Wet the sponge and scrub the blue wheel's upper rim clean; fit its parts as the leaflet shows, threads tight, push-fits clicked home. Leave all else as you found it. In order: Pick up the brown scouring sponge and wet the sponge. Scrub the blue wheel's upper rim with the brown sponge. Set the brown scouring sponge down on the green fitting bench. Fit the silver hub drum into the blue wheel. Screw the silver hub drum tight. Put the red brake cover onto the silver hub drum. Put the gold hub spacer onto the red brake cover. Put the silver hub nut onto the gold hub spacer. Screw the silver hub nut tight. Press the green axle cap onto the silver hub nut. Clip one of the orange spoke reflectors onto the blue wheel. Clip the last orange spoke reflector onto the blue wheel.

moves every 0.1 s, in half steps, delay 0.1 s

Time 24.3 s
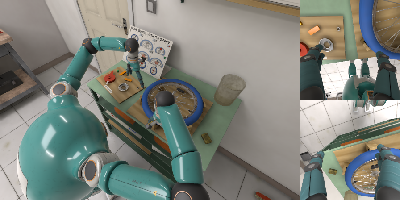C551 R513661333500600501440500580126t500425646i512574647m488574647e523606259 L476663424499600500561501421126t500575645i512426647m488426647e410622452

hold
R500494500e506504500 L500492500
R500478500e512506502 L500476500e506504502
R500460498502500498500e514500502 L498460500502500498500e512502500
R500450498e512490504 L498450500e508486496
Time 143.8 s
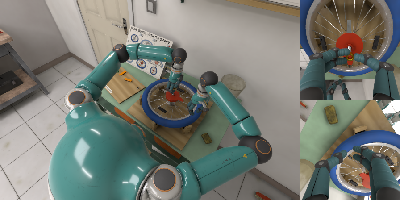C551 R562667365499600500401499487013t500484646i512515647m488514647e587622296 L534663401500600500567500574010t500516629i512491631m488487630e462612418

L500512500
L500510500
L500510500
L500512500
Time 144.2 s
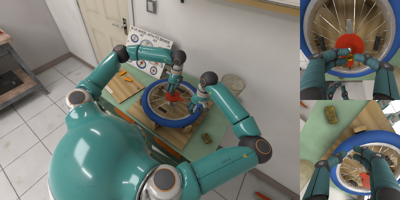C551 R562667365499600500401499487013t500484646i512515647m488514647e587622296 L534666401500600500567500574010t500516629i512491631m488487630e462613419

L500512500
L500510500
L502510500i500502499m500503499
L502512500
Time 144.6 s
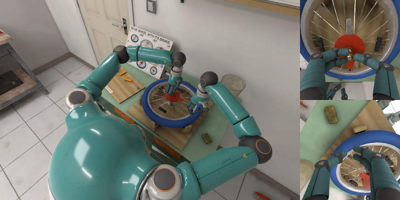C551 R562667365499600500401499487013t500484646i512515647m488514647e587622296 L534668401500600500567500574010t500516629i512491631m488487630e462614419

L500512500
L500510500
L500510500
L502512500
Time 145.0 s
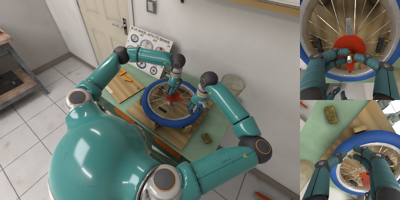C551 R562667365499600500401499487013t500484646i512515647m488514647e587622296 L534671401500600500567500574010t500516629i512491631m488487630e462615419

L502512500
L500512500
L500512500
L500500500m500503499
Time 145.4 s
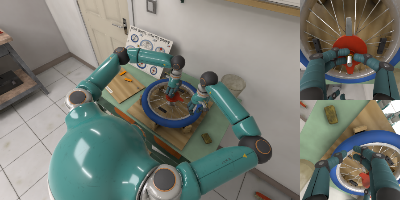C551 R562667365499600500401499487013t500484646i512515647m488514647e587622296 L534673400501600500568500574010t500516629i512492630m488487630e461616419

hold
Li500502499
hold
hold
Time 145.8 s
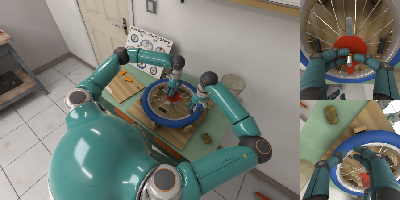C551 R562667365499600500401499487013t500484646i512515647m488514647e587622296 L534673400500600500568500574010t500516629i512492631m488487630e462616419

hold
hold
L502500500t500499500i500501500m500501500
Lt500501500i500499500m500499500
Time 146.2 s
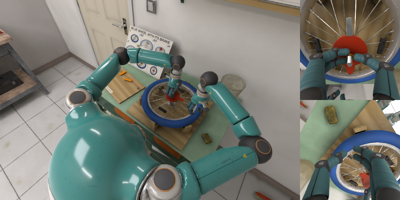C551 R562667365499600500401499487013t500484646i512515647m488514647e587622296 L534673401500600500567500574010t500516629i512491631m488487630e462616419

Lt500502500i500498500m500498500
Lt500503500i500497500m500497500
L500500500t500504500i500496500m500496500
Lt500504500i500489500m500495500
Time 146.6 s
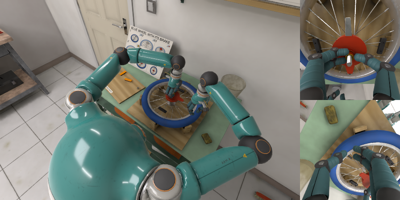C551 R562667365499600500401499487013t500484646i512515647m488514647e587622296 L534673401500600500568500574016t500519629i512489631m488484630e462616419

Lt500502500i500489500
Li500493500
Li500498500
hold
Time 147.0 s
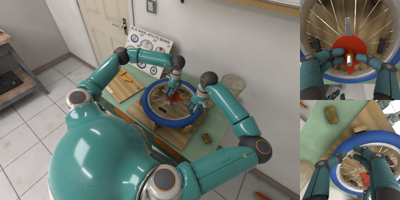C551 R562667365499600500401499487013t500484646i512515647m488514647e587622296 L534673401500600500568500574024t500521629i512479631m488480630e462616419

hold
hold
L500478500500498500500
L500452500500494500500
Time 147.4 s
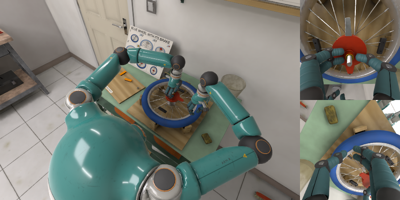C551 R562667365499600499401499487013t500484646i512515647m488514647e587622296 L534671401500600500567500574024t500521629i512479631m488480630e462616419

L496422502500482500500
L488406508500470500500
L461420527500458500500
L431454548500448502500
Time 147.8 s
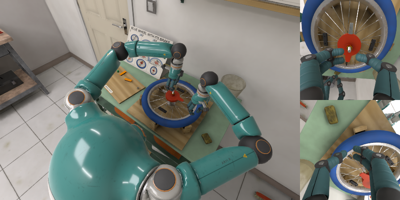C551 R562667365499600500401499487013t500484646i512515647m488514647e587622296 L530653403501600500549499587024t500521629i512479631m488480630e458606419

L412498561498444502500
L408532565498444500500
L408546565500442500500
L408546563500442502500
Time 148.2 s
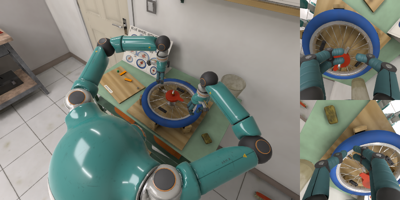C551 R562667365499600500401499487013t500484646i512515647m488514647e587622296 L510657417501600500507500600024t500521629i512479631m488480630e436608426

L410546563498444502500
L410544565498444500500
L408544565500442500500e404502495
L410548563500442500500
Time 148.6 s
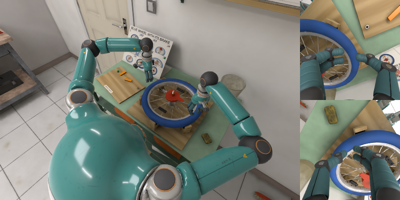C551 R562667365499600500401499487013t500484646i512515647m488514647e587622296 L490667431501600500464500593024t500521629i512479631m488480630e415610427

L418556560500444500500
L428570552500446502500
L459588531500450502500
L486600512500456500500
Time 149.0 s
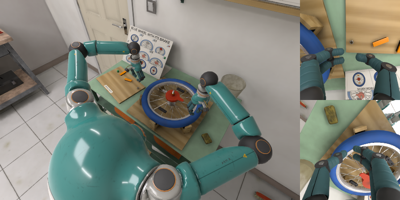C551 R562667365499600500401499487013t500484646i512515647m488514647e587622296 L475683442500600500429500571024t500521629i512479631m488480630e403614425

L500584502500470500500
L500556500500482500500
L500530500
hold
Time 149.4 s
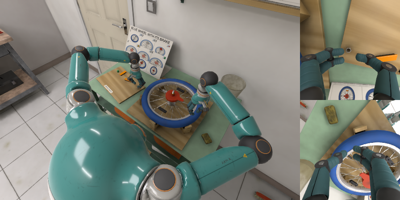C551 R562667365499600500401499487013t500484646i512515647m488514647e587622296 L474696442500600500419500558024t500521629i512479631m488480630e404619426

hold
hold
hold
hold
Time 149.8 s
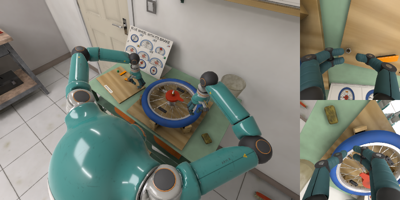C551 R562667365499600500401499487013t500484646i512515647m488514647e587622296 L475696442500600500419500559024t500521629i512479631m488480630e404619426

hold
L504504500500530500500
L506508498500564500500e508500502
L506516498502578500500e508502502
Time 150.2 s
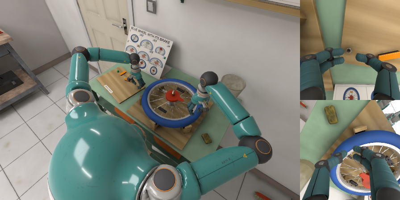C551 R562667365499600499401499487013t500484646i512515647m488514647e587622296 L475697442500600500435500576024t500521629i512479631m488480630e405619426

L504522500502578500500e506508502
L502530500500550500500
L500532500500518500500t500495500i500504500m500504500
L500520500i500505500m500505500
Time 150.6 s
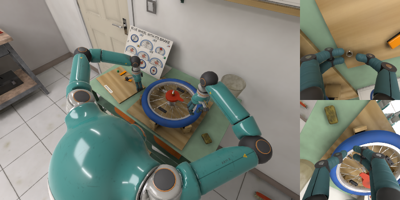C551 R562667365499600500401499487013t500484646i512515647m488514647e587622296 L476703442500600500468500595023t500520629i512480631m488481630e406622427

L500506500t500495500i500505500
Li500505500m500505500
Lt500498500i500505500m500505500
Lt500497500i500505500m500505500
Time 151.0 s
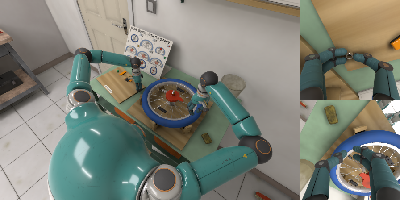C551 R562667365499600500401499487013t500484646i512515647m488514647e587622296 L476704442500600500468500595012t500515629i512486631m488487630e406622427

Lt500497500i500505500m500505500
Lt500496500i500505500m500505500
Lt500502500i500500499m500505500
Lm500505500
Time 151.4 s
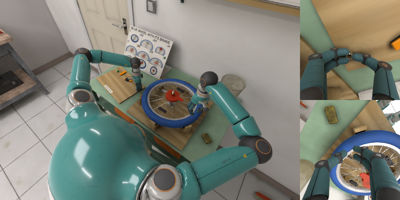C551 R562667365499600500401499487013t500484646i512515647m488514647e587622296 L476704442500600500468500595007t500514630i512490631m488491631e406622427

Lt500498499i500502499m500501499
Lt500495498i500504499m500501498
Lt500496499i500503500
hold
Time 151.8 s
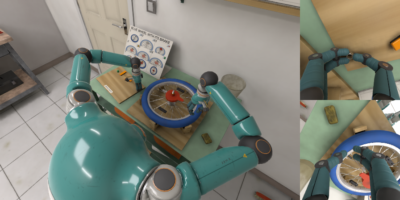C551 R562667365499600500401499487013t500484646i512515647m488514647e587622296 L476704442500600500468500595006t500514630i512490631m488491631e406622427

Li500503499
hold
hold
L500480500
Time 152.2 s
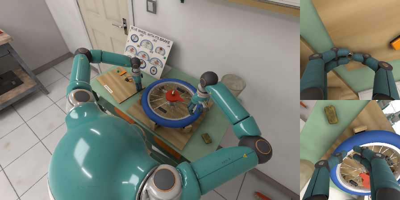C551 R562667365499600500401499487013t500484646i512515647m488514647e587622296 L476704442500600500468500595006t500514630i512490631m488491631e406622427

L500456500i500503498
L500424500t500497498
L502402498500498500500
L516394486500492500500
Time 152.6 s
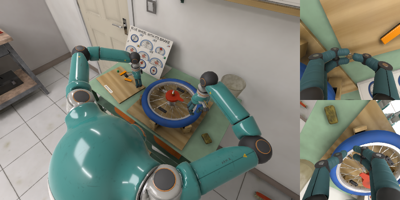C551 R562667365499600500401499487013t500484646i512515647m488514647e587622296 L476689442500600500467500594006t500514629i512491631m488491631e404616426

L535400473500486500500
L559422456498484500500t500497499m500503499e548472505
L580442444498482502500i500504498
L588454439500480502500
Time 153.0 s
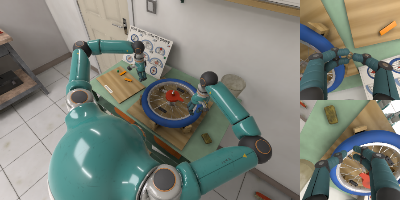C551 R562667365499600499401499487013t500484646i512515647m488514647e587623296 L488671433500600500456500590006t500514629i512491631m488492631e414611427

L590458435500480500500m500502499
L588460435498482500500
L590460435498482500500
L590460435500482498500
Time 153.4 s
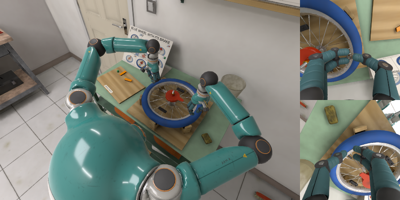C551 R562667365499600499401499487013t500484646i512515647m488514647e587622296 L508661419500600500443500582005t500514629i512491631m488492631e434608426

L590462435500482498500
L588470437500482500500
L586480441500484500500
L567490452500488500500
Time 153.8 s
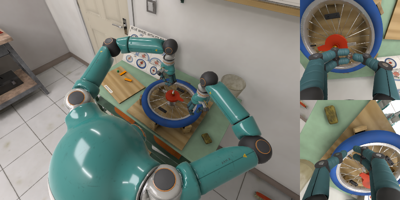C551 R562667365499600499401499487013t500484646i512515647m488514647e587622296 L528655405500600500433500574005t500514629i512491631m488492631e455605420

L543494469500492500500
L520496485
hold
hold
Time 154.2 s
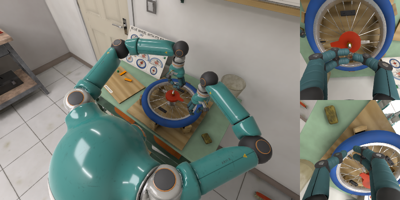C551 R562667365499600500401499487013t500484646i512515647m488514647e587622296 L534654400500600500430499571005t500514629i512491631m488492631e462604416

hold
hold
hold
hold
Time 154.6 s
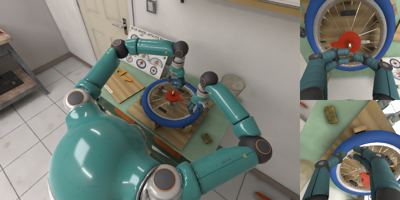C551 R562667365499600500401499487013t500484646i512515647m488514647e587622296 L534654400500600500430500572005t500514629i512491631m488492631e462604416

L500504500
L500508502
L502510502
L502510500
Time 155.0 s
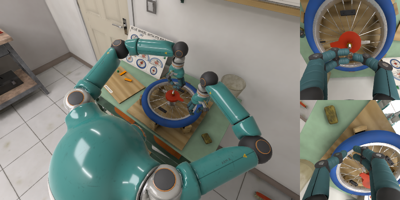C551 R562667365499600500401499487013t500484646i512515647m488514647e587622296 L534655401500600500430500572005t500514629i512491631m488492631e462605417

L500510500
L500510500
L500510502
L500512500
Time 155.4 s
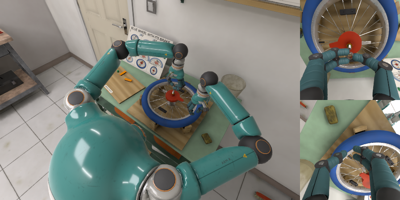C551 R562667365499600500401499487013t500484646i512515647m488514647e587622296 L534658401500600500430500572005t500514629i512491631m488492631e462606417

L500512500
L500510500i500505497
L500510500
L500512500
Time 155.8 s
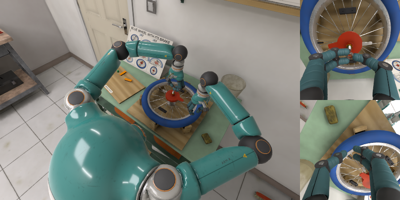C551 R562667365499600500401499487013t500484646i512515647m488514647e587622296 L534660401500600500430500572005t500514629i512491631m488492631e462607417

L500512500
L500510500
L500510500
L500510500
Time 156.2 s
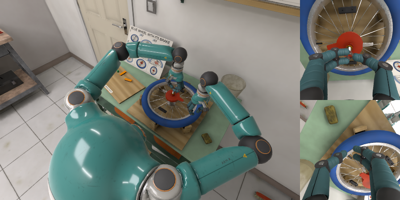C551 R562667365499600500401499487013t500484646i512515647m488514647e587622296 L534662401500600500430500572005t500514629i512491631m488492631e462608418

L500510500
L500510500
L500512500e498498500
L500512500
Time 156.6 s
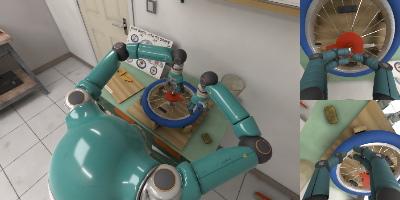C551 R562667365499600500401499487013t500484646i512515647m488514647e587622296 L534664401500600500430500572005t500514629i512491630m488491631e462609418

L500498500t500496498i500502499
hold
hold
hold
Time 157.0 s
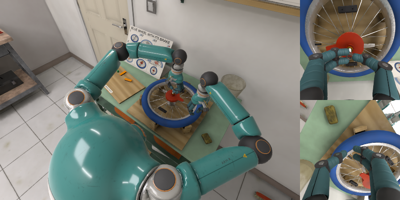C551 R562667365499600499401499487013t500484646i512515647m488514647e587622296 L534664401500600500430500572005t500513629i512491631m488491631e462608418

hold
hold
L500502500
L500506500
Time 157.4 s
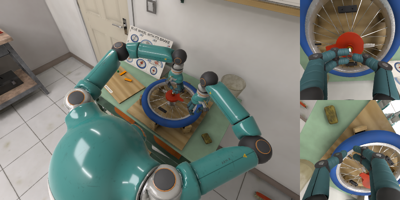C551 R562667365499600500401499487013t500484646i512515647m488514647e587622296 L534664401500600500430500572005t500513629i512491631m488491631e462608418

L500510500
L500514502
L500514502t500498499i500504498m500503498
L500512502
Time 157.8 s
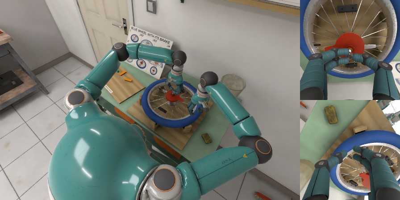C551 R562667365499600500401499487013t500484646i512515647m488514647e587622296 L534666401500600500430500572005t500513629i512490631m488491631e462609418

L500512502
L500512502
L502512502
L502512502
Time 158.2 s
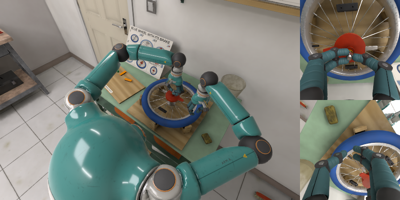C551 R562667365499600500401499487013t500484646i512515647m488514647e587622296 L534669400500600500430500572006t500514629i512490630m488491630e462611418

L500498502
hold
hold
hold
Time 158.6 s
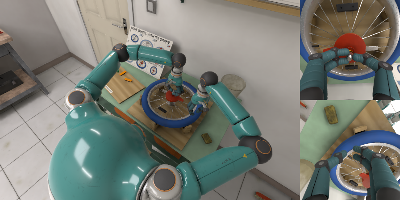C551 R562667365499600500401499487013t500484646i512515647m488514647e587622296 L534669400500600500430500572006t500514629i512490631m488491630e462611418

hold
hold
L502500502500534500500t500496499i500505497
L502502502500568500500t500495498i500506496m500504498
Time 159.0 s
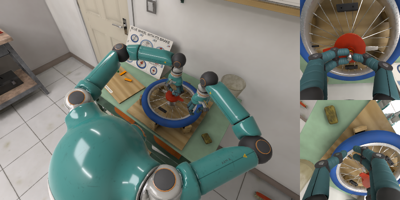C551 R562667365499600500401499487013t500484646i512515647m488514647e587622296 L534669400500600500438500578006t500514629i512490631m488491630e462611418

L502502502500590498500
L502502502502602498500
L502502502502608500500
L502502502502608500500
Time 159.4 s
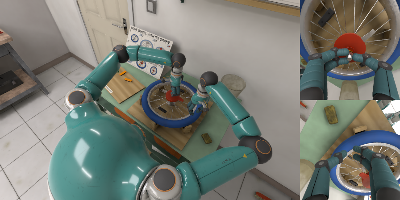C551 R562667365499600500401499487013t500484646i512515647m488514647e587622296 L535669400500600500506500600005t500513629i512490630m488492630e462613418

L502502502502608500500
L502502502502608500500
L502502502502608500500
L500502502502608498500
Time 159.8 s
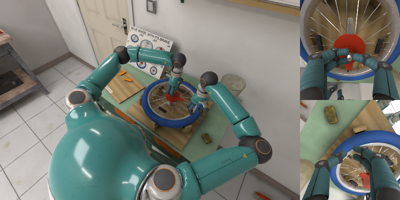C551 R562667365499600500401499487013t500484646i512515647m488514647e587622296 L535669400500600500577500564006t500513629i512490630m488491630e462615418

L500502502500608498500
L500502502500608500500
L500502502502608500500e500502500
L500502502502608500500
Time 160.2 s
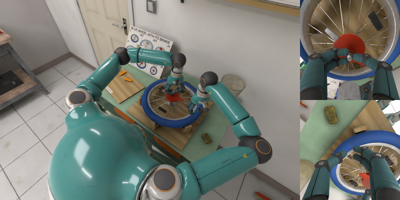C551 R562667365499600500401499487013t500484646i512515647m488514647e587622296 L535669400500600500599500488005t500513629i512490630m488491630e462616419

L500502502502608498500
L500502502502608498500
L500500502502608500500
L500500502500608500500
